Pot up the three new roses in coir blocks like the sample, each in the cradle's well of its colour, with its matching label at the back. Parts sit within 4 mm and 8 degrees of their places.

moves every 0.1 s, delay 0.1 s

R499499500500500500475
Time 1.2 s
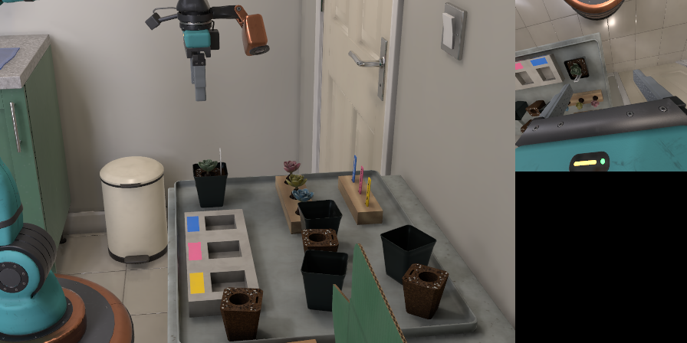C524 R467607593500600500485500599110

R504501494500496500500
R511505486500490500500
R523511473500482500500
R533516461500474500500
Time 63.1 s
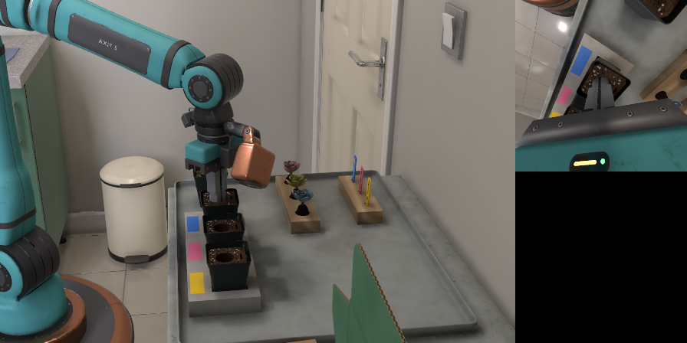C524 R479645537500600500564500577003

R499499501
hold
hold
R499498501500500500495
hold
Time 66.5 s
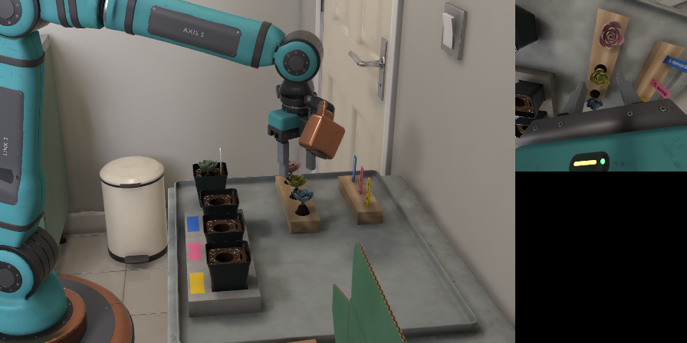C524 R517641565500600500584500554055

R497505500
R498506501500500500500
R499506501
R499506500
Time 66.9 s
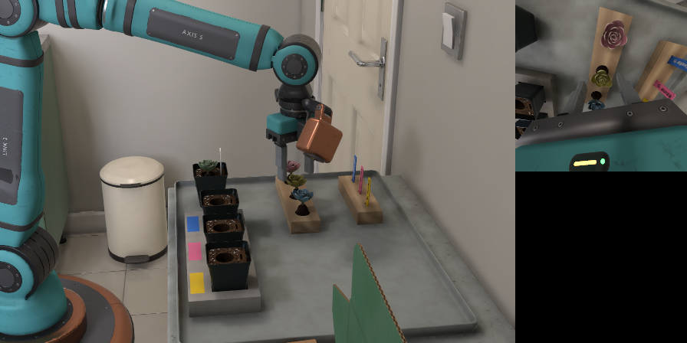C524 R516643565500600500585500553055

R499506500
R499507500
R499507501
R499505501
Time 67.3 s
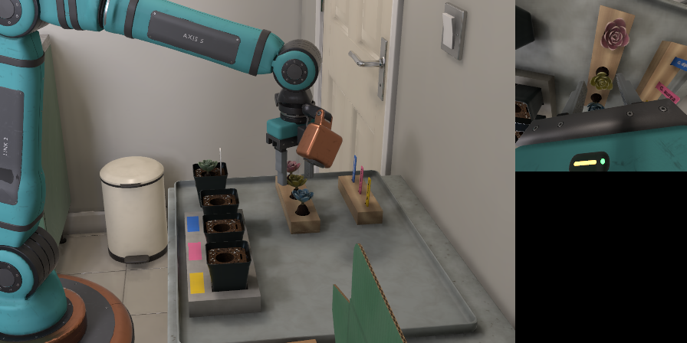C524 R516645565500600500585500553055

hold
hold
R499499500500500500480
hold
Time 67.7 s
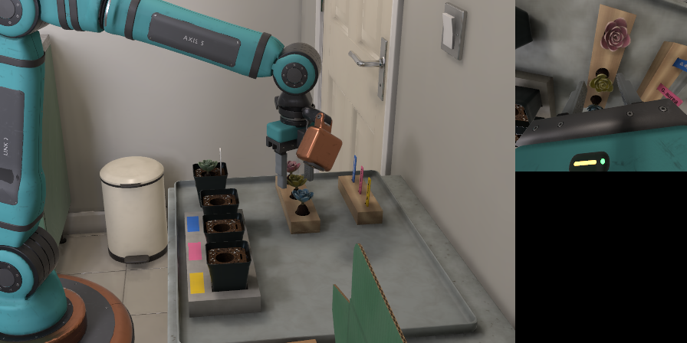C524 R516646565500600500585500553052

hold
hold
hold
R499499501500500500497
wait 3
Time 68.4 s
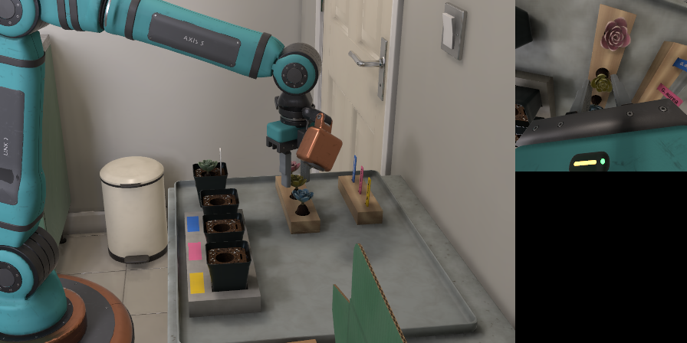C524 R516646565500600500585500553036

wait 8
R499487501
R499473500
R497455495
R493444488
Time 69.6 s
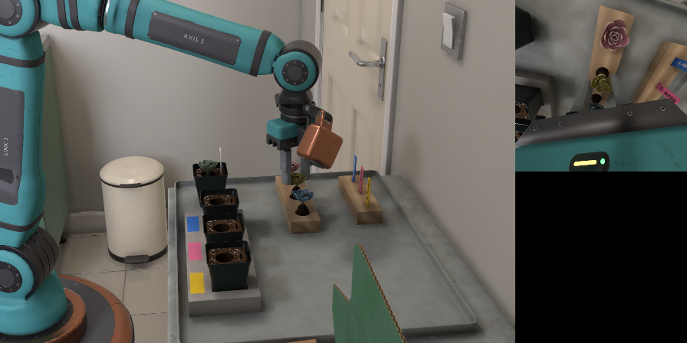C524 R516644565500600500585500553035

R488442474
R482448460
R477460448
R474471440
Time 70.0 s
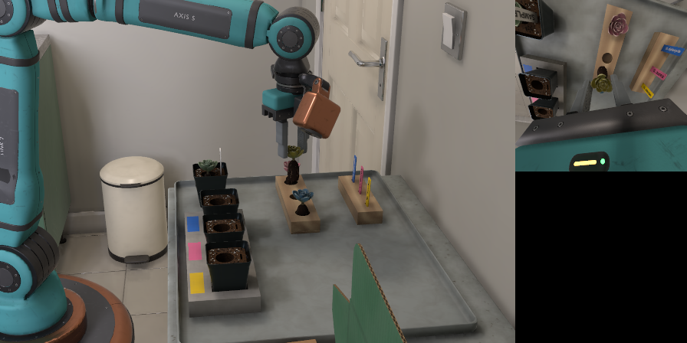C524 R514627558500600500585500553035

R472480436
R471486434
R470491433
R470495432
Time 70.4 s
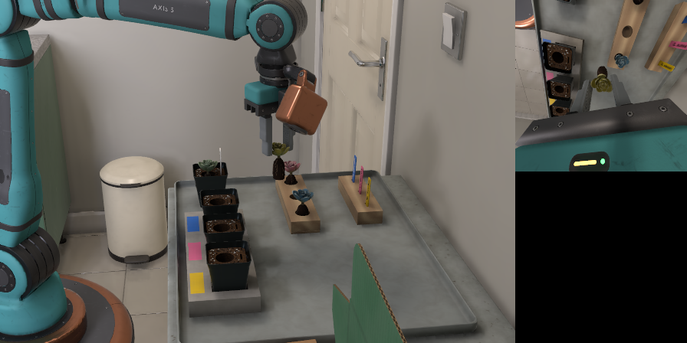C524 R505619538500600501585500553035

R470498432
R470500432
R470502432
R471504433
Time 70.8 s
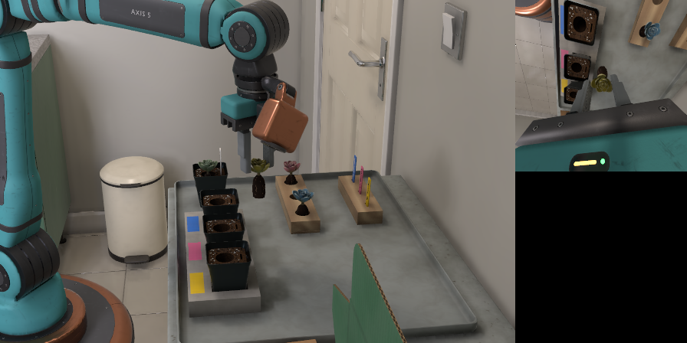C524 R496618517500600501585500553035

R472508435
R474511439
R479515452
R484516467
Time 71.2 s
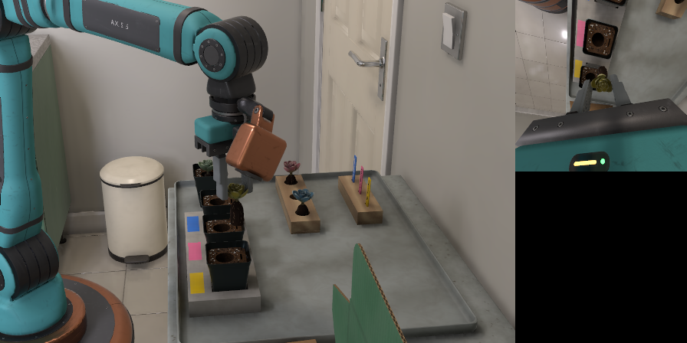C524 R487620496500600501585500553035

R491512482
hold
R498502498
hold
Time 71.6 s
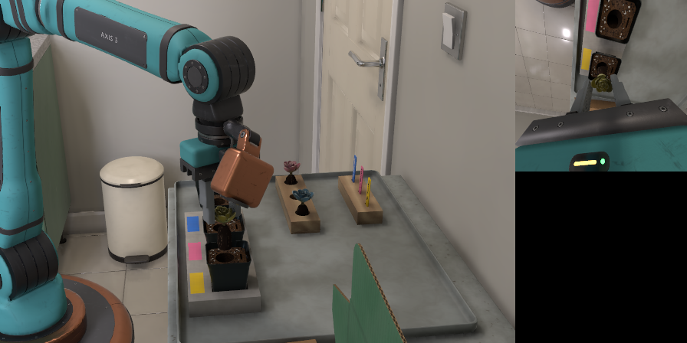C524 R484625487500600500585500553035

hold
hold
R499503501
R499509501
R499522501
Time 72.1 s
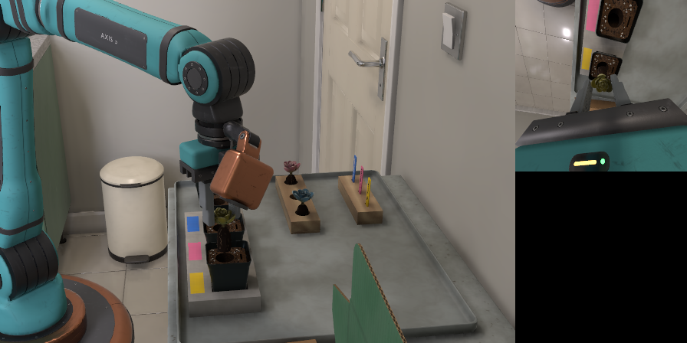C524 R484625487500600500585500553035

R499532501
R499534501
R499528501
R499517501
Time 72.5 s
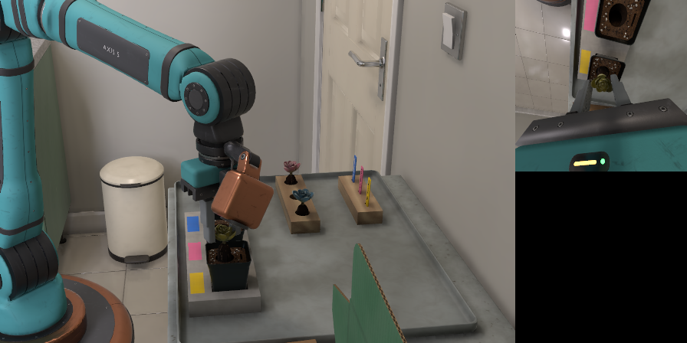C524 R484634487500600500585500553035

hold
hold
hold
hold
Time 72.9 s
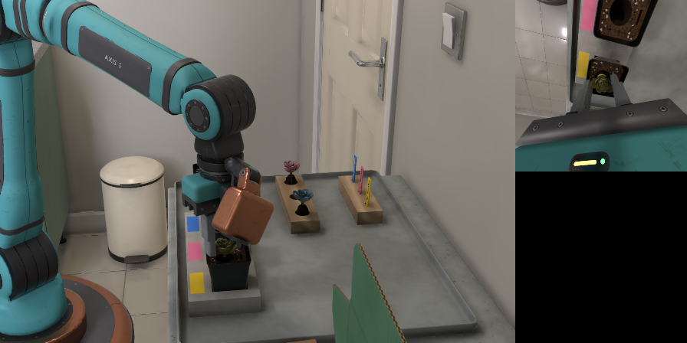C524 R484639487500600500585500553035

R499498501500500499516
hold
hold
hold
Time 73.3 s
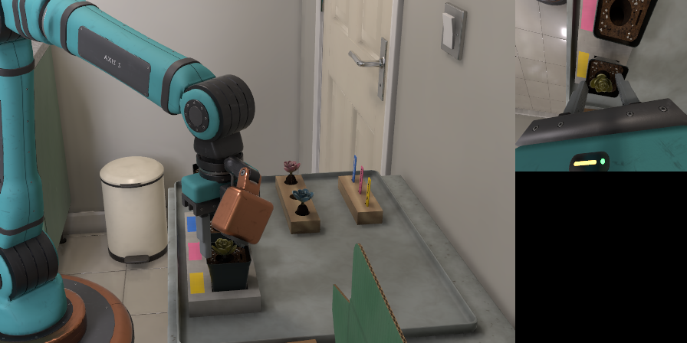C524 R484639487500600500585500553051

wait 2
R499488501
R500478502
R504471511499501501500
R511471522499502501503
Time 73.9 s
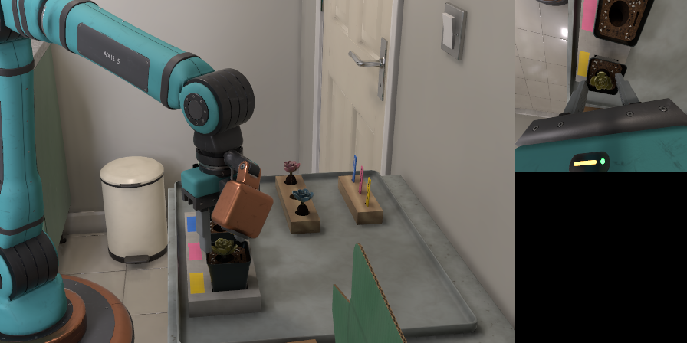C524 R484635487500600500585500553051

R520478537500504501500
R527485549500505500500
R531492556500507500500
R533495560500507499500
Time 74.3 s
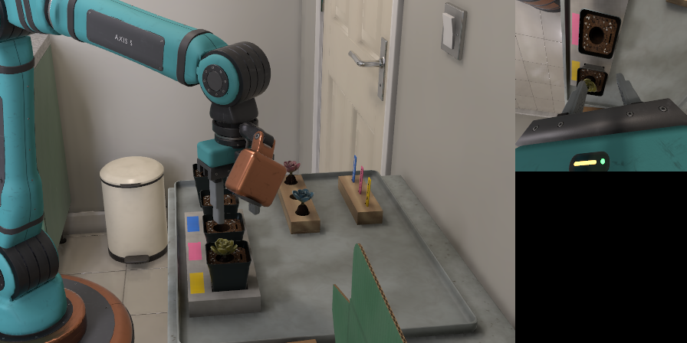C524 R490629498499600499587501550054

R533498561500507499500
R533499561501507499500
R533500561501507500500
R533502561501507500500
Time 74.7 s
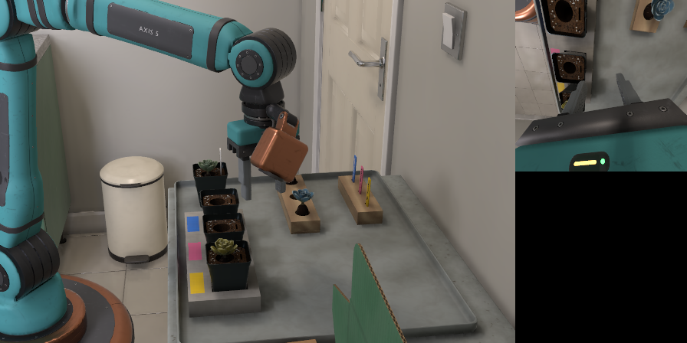C524 R501628517500600499590501543054

R533505561500507500500
R533510560500507499500
R530517555500506499500
R526524548501505500500
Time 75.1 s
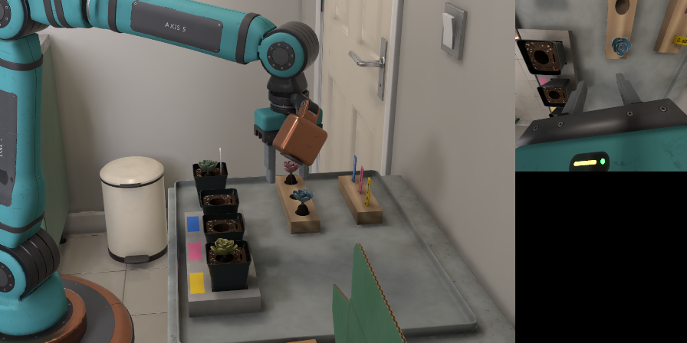C524 R512631536500600499594501535054

R518527535501504500500
R511525522
R504517511
hold
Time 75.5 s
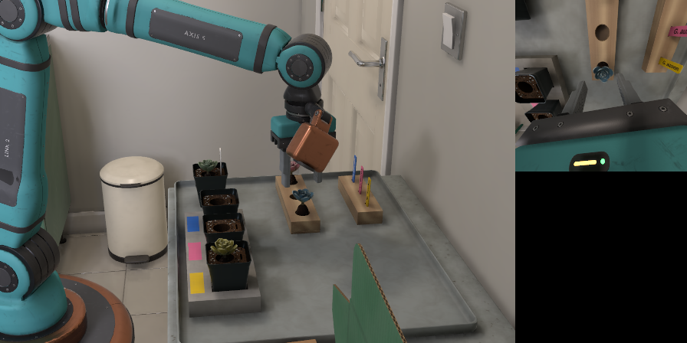C524 R518639547499600500595501531054

hold
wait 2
R500500501
R501502501
R502504501
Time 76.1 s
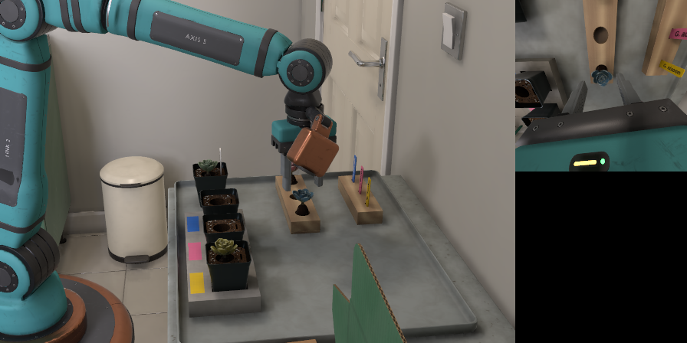C524 R519641548500600500595500531054

R501505501
R500506501
R499506501
R499507501
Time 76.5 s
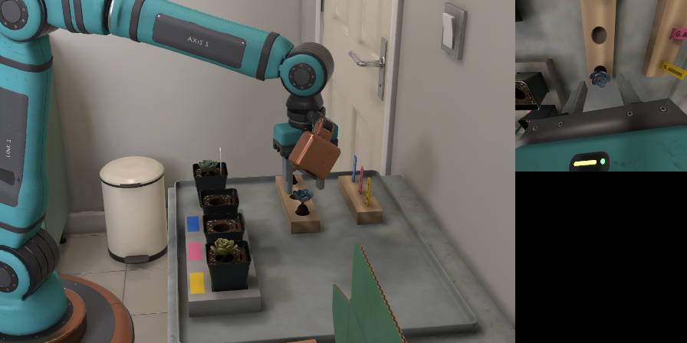C524 R519642548500600500595500531054

R499507501
R499506501
R499506501
R499504501
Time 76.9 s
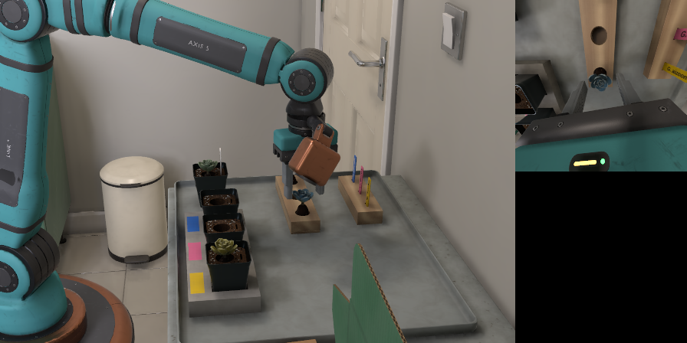C524 R519645548500600500595500531054

hold
hold
R499499500500500499481
hold
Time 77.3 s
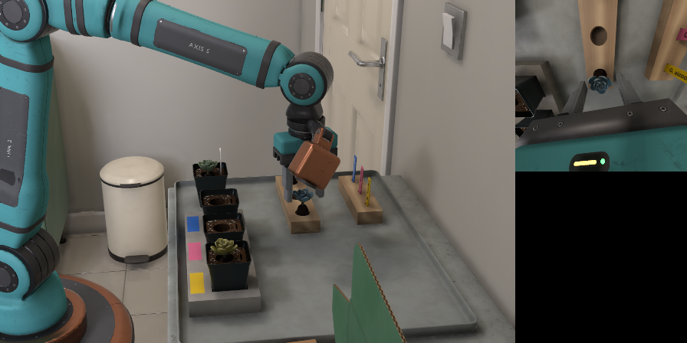C524 R519646548500600500595500531054

hold
hold
hold
hold
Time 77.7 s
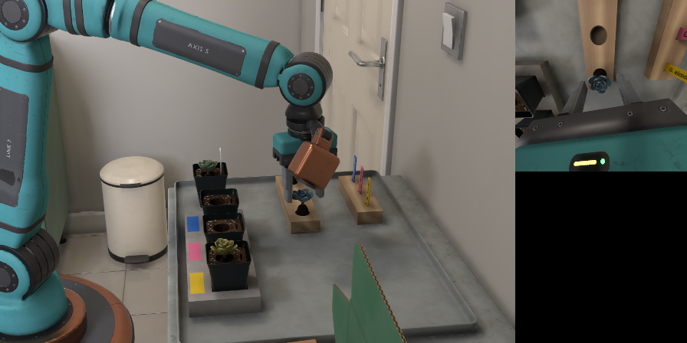C524 R519647548500600500595500531054

hold
hold
R499499501500500500496
hold
R499499501500500500496
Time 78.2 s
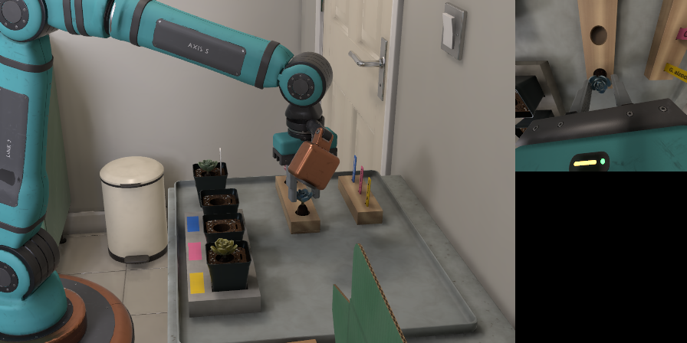C524 R519647548500600500595500531036

R499499501500500500509
hold
hold
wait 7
R499488501
